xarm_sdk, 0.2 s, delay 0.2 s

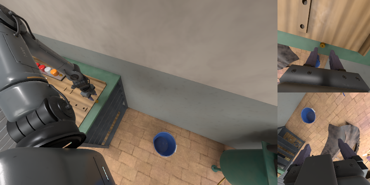R 362 -336 267, 0 0 -100, 0 -100 0, 94. L 112 562 93, 0 1 -100, 78 63 0, 40. Base. Head 55 61. Camera 197 54 831, 27 40 -87, 82 -57 0
right.set_servo_cartesian([362.5, -336.5, 266.5, 180.0, 0.0, 0.0])
right.set_gripper_position(850)
left.set_servo_cartesian([112.3, 561.8, 93.2, 179.9, -0.3, 129.0])
left.set_gripper_position(362)
base.move(0.0, 0.0, 0.0)
head.move(55.5, 61.0)

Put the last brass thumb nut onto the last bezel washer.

right.set_servo_cartesian([362.6, -336.5, 266.6, 180.0, 0.0, 0.0])
left.set_servo_cartesian([118.5, 546.2, 67.2, 179.9, -13.7, 126.0])
base.move(-0.1, 0.1, 0.0)
